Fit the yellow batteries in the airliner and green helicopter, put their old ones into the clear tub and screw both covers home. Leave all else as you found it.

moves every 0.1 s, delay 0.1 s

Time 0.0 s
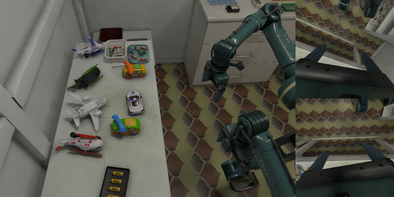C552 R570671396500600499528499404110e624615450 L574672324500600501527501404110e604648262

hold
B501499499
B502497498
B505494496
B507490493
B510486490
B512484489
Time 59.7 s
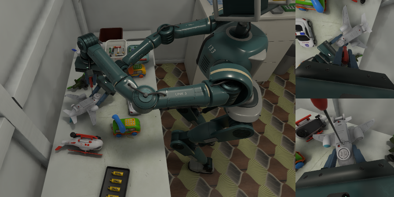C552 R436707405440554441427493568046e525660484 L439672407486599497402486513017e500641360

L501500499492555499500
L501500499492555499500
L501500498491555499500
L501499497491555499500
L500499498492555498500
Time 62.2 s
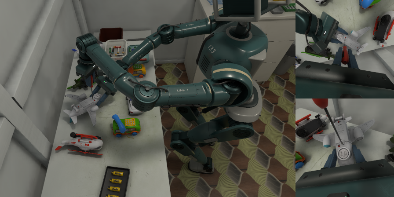C552 R436707405440554441427493568046e525660484 L438672407486599497459491409017e501635359

hold
hold
L499502500
L499505501
L499507501
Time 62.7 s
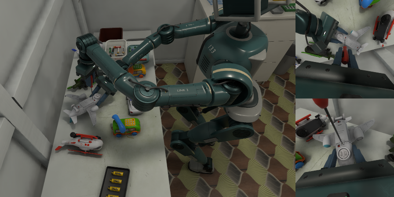C552 R436707405440554441427493568046e525660484 L438673407486599497459491409017e501635359

L499507500501496500500
L499504499504477501500
L499503498506457501500
L500503498508448501500
L500503498508446502500
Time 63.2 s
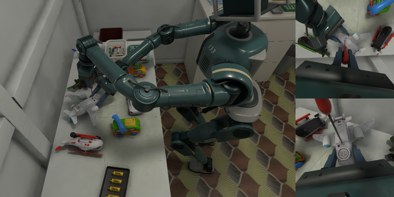C552 R436708405440555441427493568046e525660484 L438674406486599497502497400017e501636359

L500503498508446502500
L501503497508446502500
L501503497509445502500
L501503498509445501500
L501503499508446501500
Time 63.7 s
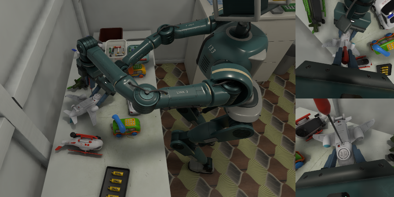C552 R436708405441555441427493568046e525660484 L438674405485599497581510442017e501637358

L502504499508446501500
L502504499508446502500
L502504499508446501500
L502503500508446501500
L502504501508446501500
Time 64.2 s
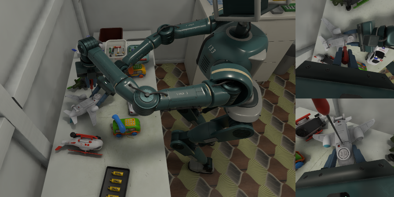C552 R436708405441555441427493568046e525660484 L439674405485599498585514551017e501639357

L502504501508446501500
L501504501508445501500
L501504502508445501500
L501504502508446500500
L500503502508446500500
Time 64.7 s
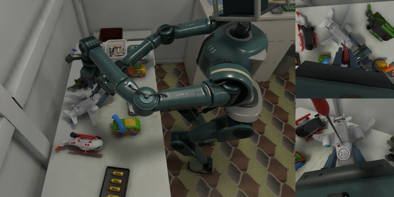C552 R436708405440555441427493568046e525660484 L440674406485599497499503600017e501641358

L500503502508446501500
L500504501508446501500
L499503501508450501500
L500498500505469500500
L502494500502489499500
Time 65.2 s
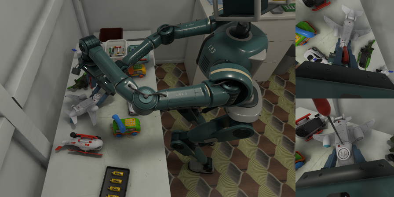C552 R436708405440555441427493568046e525660484 L439674407485599496418490556017e500641360

L502494501
hold
hold
hold
L501492498500500501507
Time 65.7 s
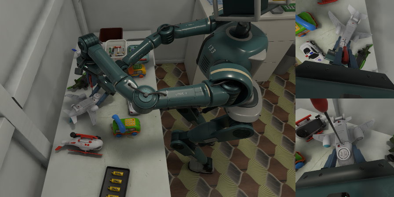C552 R436707405440554441427493568046e525660484 L440673407486599497416490553017e500641360

L503483494500501501500
L509477484499505502500
L514476472498510503500e511484467
L520482460496519504507e519488451
L525490452494527505500
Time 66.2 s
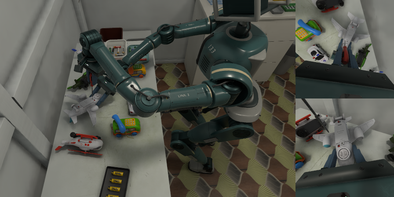C552 R436708405440554441427493568046e525660484 L443664400482598496421488560017e503636352

L527497448493532505500
L528500447491534504500
L529500446489534502500
L529500446488534500500
L529500446487534499500
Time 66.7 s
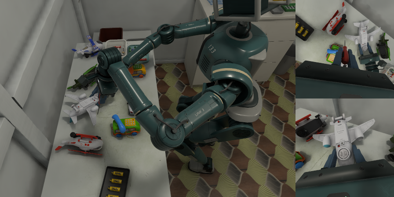C552 R436707405440554441427493568046e525660484 L459661372472596496469495595017e520638322

L530500446487534498500
L530500445487534496500
L530500445487534495500
L530500446487534494500
L530500447488534493500
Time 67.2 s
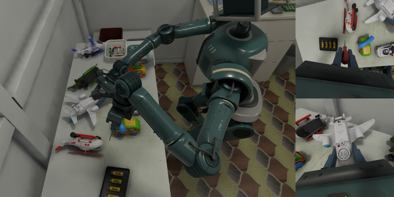C552 R436707405440554441427493568046e525660484 L477661339473596491540520589017e550642303

L530500447490534491500
L531501447491534490500
L531503448493533489500
L529507452496531488500
L525519460499524489500e522504497
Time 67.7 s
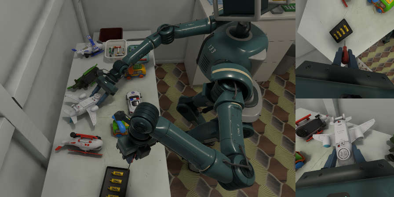C552 R436707405440554441427493568046e525660484 L495662310485598491588518543017e569644299

L520533469502516490500e520504498
L514544479504508492500e518502498
L509548488505503494500e514500499
L505542494503500496500e509500499
L502532498502500498500e505500499
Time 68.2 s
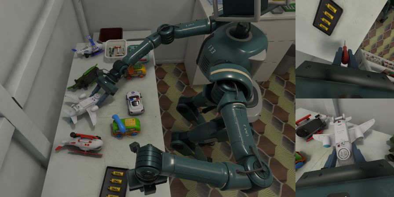C552 R436707405440554441427493568046e525660484 L503681297498600498597502524017e577645299

L500519502e503500499
L499510505e501500499
L498505511e499500499
L496505515500500500507e497500499
L495507519e495500499
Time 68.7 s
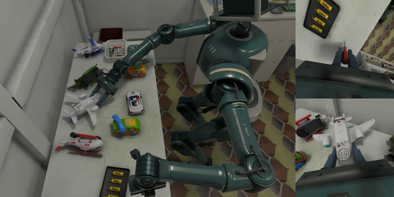C552 R436707405440554441427493568046e525660484 L503691300500600500597500524018e578645299

L494509522e494500500
L494512524e493500499
L494513525e492500499
L494515524e491500499
L495516523e491500500
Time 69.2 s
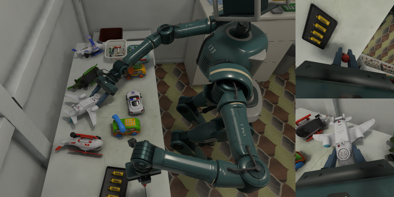C552 R436707405440554441427493568046e525660484 L499696313500600500597500524018e573645299

L495518521
L495520519
L496521517
L497522514
L497521511
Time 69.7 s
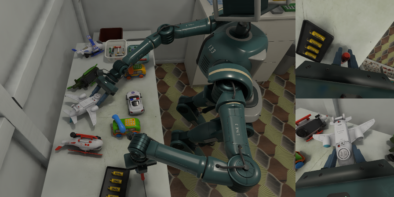C552 R436707405440554441427493568046e525660484 L497706322500600500597500524017e569645299

L498519509
L499514506
L499508503
L499503501
L500501501
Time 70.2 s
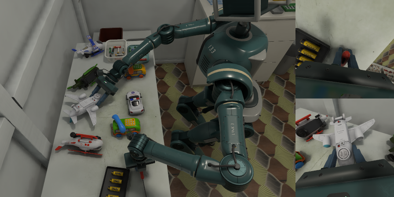C552 R436707405440554441427493568046e525660484 L496715327500600500597500524017e565645300

hold
hold
L500500500500500500515
L500500499500500500507
hold
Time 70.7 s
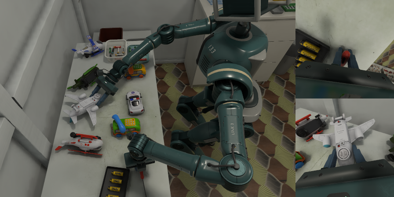C552 R436707405440554441427493568046e525660484 L496715327500600500597500524026e565645300

hold
hold
hold
L501491501
L501480501
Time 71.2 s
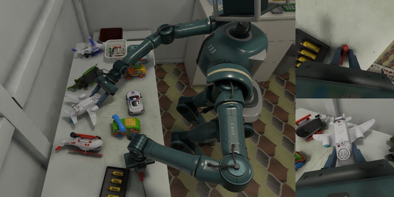C552 R436707405440554441427493568046e525660484 L496715327500600500597500524024e565645300

L500465501
L497454503501499500500
L491453512501495500500
L483459523500490500500
L473473535500479501500
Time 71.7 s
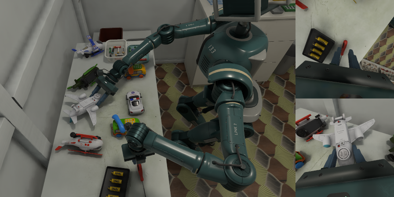C552 R436707405440554441427493568046e525660484 L493693330499600501596501530024e561645300

L465487544500467502500
Re500500500 L461496548500460503500e448496520
L460499550501456504500
L460499549502454505500
L460501550503454505500
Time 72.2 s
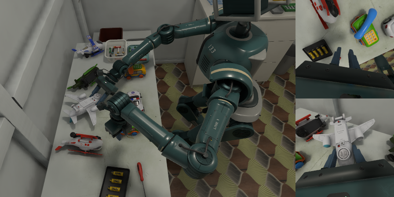C552 R436707405440554441427493568046e525660484 L473687355494600498554504584024e533643312

L460501550503454505500
L460500550503454505505e458495542
L460500550504454505500
L460500550505455506500
L461503549505458506497
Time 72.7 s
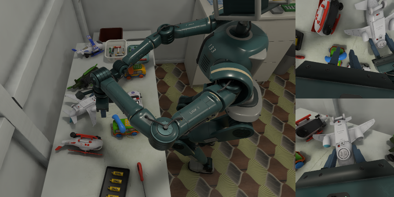C552 R436707405440554441427493568046e525660484 L453687380488599496478501598029e513642330

L462507546504463505500
L469514537503474504500
L478519526502485503500
L487518514
L495514505
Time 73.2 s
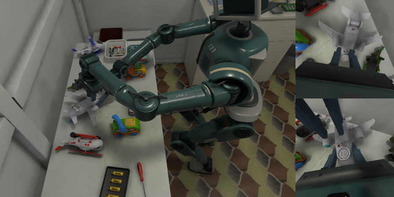C552 R436707405440554441427493568046e525660484 L435693402484599494428492569026e501644356

L498507500500500501500
hold
hold
hold
L500501500
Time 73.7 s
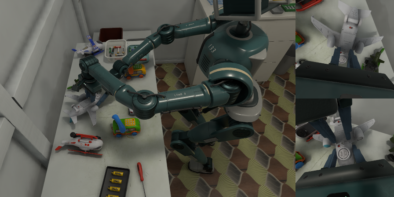C552 R436707405440554441427493568046e525660484 L433696404483598494427491568026e500646358

L500502500
L500503500501500500500
L500503500
L500504500
L499504500
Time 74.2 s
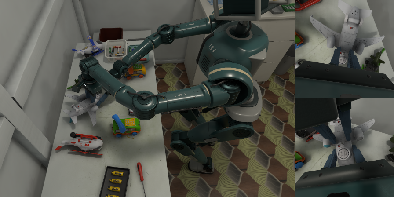C552 R436707405440554441427493568046e525660484 L433698404483598495427491568026e500646358

L499504500
L500499500
hold
hold
hold
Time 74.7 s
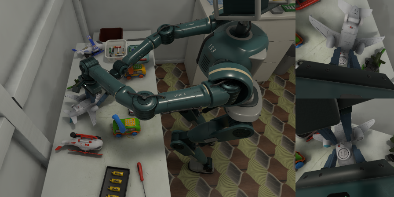C552 R436707405440554441427493568046e525660484 L433698404483598495427491568026e500646358

hold
hold
hold
L500500500500500500513
hold
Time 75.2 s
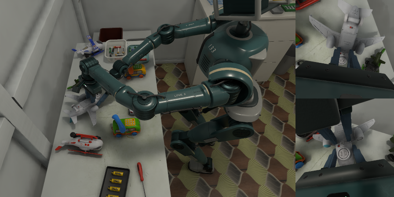C552 R436707405440554441427493568046e525660484 L433698404483598495427491568026e500646358

hold
hold
hold
L500501500
L500502500
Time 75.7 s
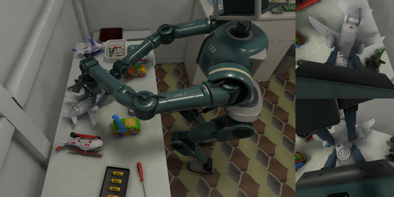C552 R436707405440554441427493568046e525660484 L433698404483598495427491568039e500647358

hold
hold
hold
L500500500500500500461
hold
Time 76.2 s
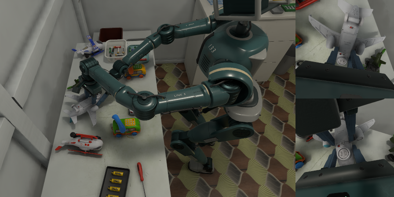C552 R436707405440554441427493568046e525660484 L433699404483598495427491568038e500647358

hold
hold
hold
hold
hold
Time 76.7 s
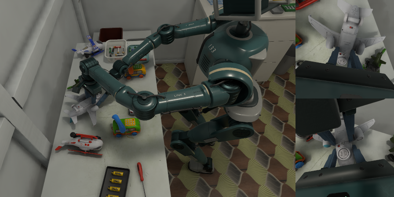C552 R436707405440554441426493567046e525660484 L433699404483598495428491568035e500647358

L500499500
hold
hold
hold
hold
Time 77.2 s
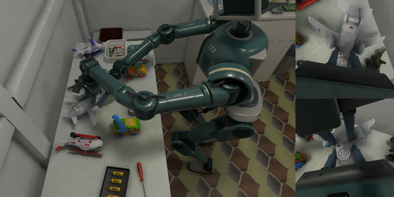C552 R436707405440554441426493567046e525660484 L433699404483598495428491568035e500647358

L500499500
hold
hold
hold
hold
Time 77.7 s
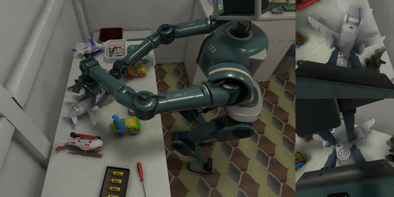C552 R436707405440554441426493567046e525660484 L433699404483598495428491568035e500647358

L500499500
hold
hold
hold
hold
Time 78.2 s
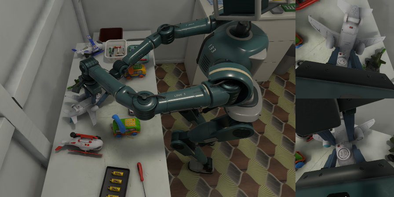C552 R436707405440554441426493567046e525660484 L433699404483598495428491568035e500647358

L500498500
hold
hold
hold
R500499500 L501499500
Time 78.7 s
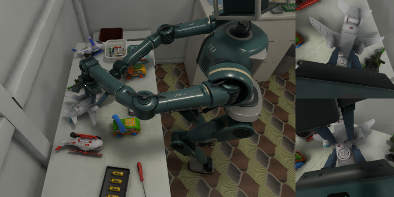C552 R436708405440554441427493568046e525660484 L433698404483598495427491568033e500646358

L501498500
L501496500
L501495500
hold
hold
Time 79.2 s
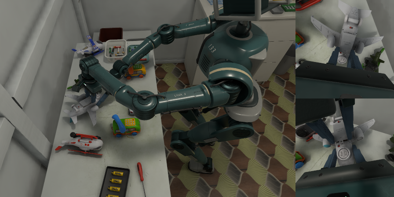C552 R436707405440554441427493568046e525660484 L434696404483598495427491568033e500646358

hold
hold
hold
hold
hold
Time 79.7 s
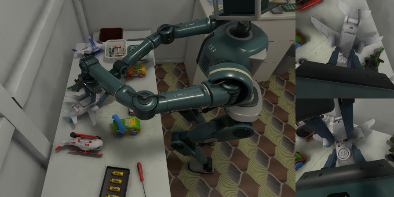C552 R436707405440554441427493568046e525660484 L434696404483598495427491568033e500646358

L502493498
L505484495500501500500
L513477485499506499500
L521477474498513498500
L530484464497524496500
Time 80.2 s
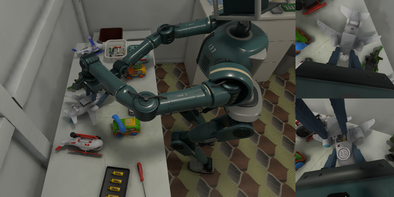C552 R436707405440554441427493568046e525660484 L438689399483598495432492573033e503642349

L536492457496533494500
L540498454496538494500
L541500453496541494500
L541501453497542494500
L541501452497543493500
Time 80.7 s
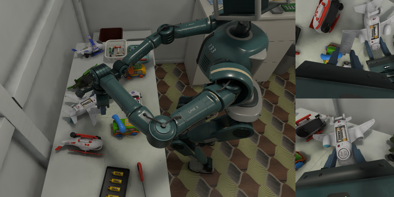C552 R436707405440554441427493568046e525660484 L456686378489599497484501599033e516642327

L541501452498543494500
L540502453499542495500
L536509458499536495500
L531520464499529496500
L522534473500518497500
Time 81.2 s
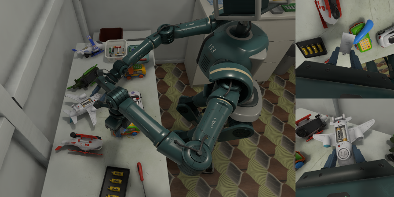C552 R436707405440554441427493568046e525660484 L480689351498600500563502578033e543644306

L516545481500508499500
L510547487500503500500
L506542492
L503528496
L501516498
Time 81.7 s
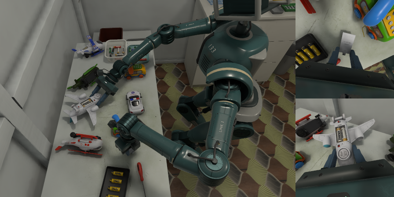C552 R436707405440554441427493568046e525660484 L487711343500600500572500569033e550646303

L500507500
hold
hold
hold
hold
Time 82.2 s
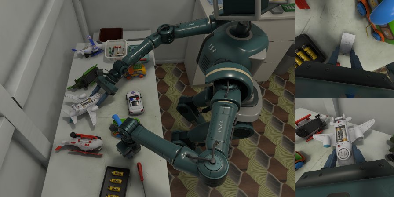C552 R436707405440554441427493568046e525660484 L487714342500600500572500570033e550646303

hold
L500499500
hold
hold
hold
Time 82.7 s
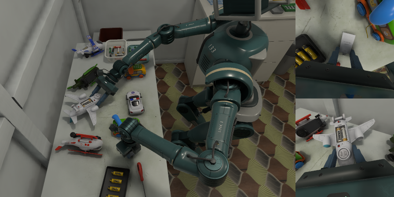C552 R436707405440554441427493568046e525660484 L487714342500600500572500570033e550646303

hold
L500501500
L500503500
L500504499
L500504499
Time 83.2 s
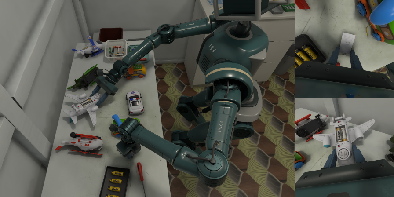C552 R436707405440554441427493568046e525660484 L487715342500600500572500570033e550647303

L500505500
L500504500
L500500500
hold
hold
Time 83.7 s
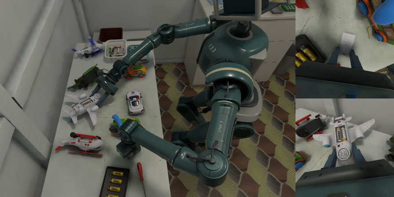C552 R436707405440554441427493568046e525660484 L486716342500600500572500570033e550647303

hold
hold
hold
L500500500500500500514
L500500500500500500510
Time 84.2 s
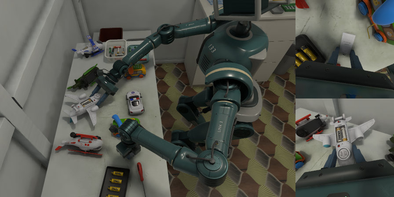C552 R436707405440554441427493568046e525660484 L486716342500600500572500570033e550647303

hold
hold
hold
hold
L500491500
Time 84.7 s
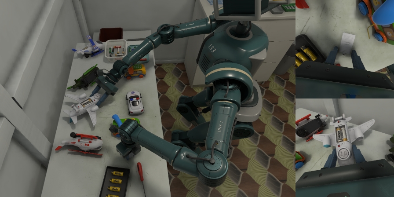C552 R436707405440554441427493568046e525660484 L486716342500600500572500570043e550647303

L500480500
L500465500
L501454499
L504450494500503500500
L508454489500508499485
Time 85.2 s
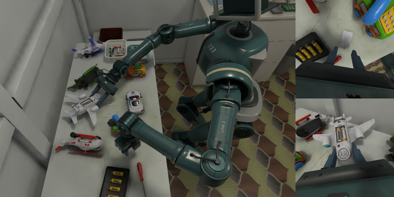C552 R436707405440554441427493568046e525660484 L487698342499600500572501569043e552645302

L511468485500519499500
L512486482499528500500
L512506482499529500500
L512523483500525499500
L509533486500515499500
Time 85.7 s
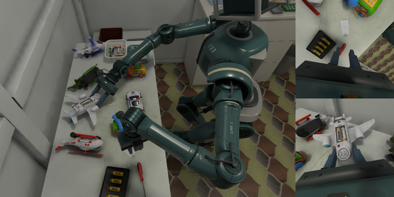C552 R436707405440554441427493568046e525660484 L493690333500600500594500534028e562643300

L507536489500506500500
L504528494
L502516498
L501507500
L500502500
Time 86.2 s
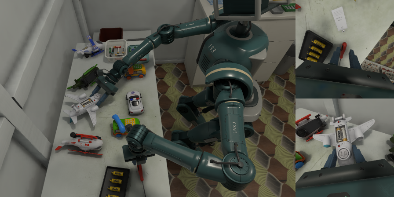C552 R436707405440554441427493568046e525660484 L496704329500600500597500524028e565642300

hold
hold
L500505498
L500512495
L500518494500501500500
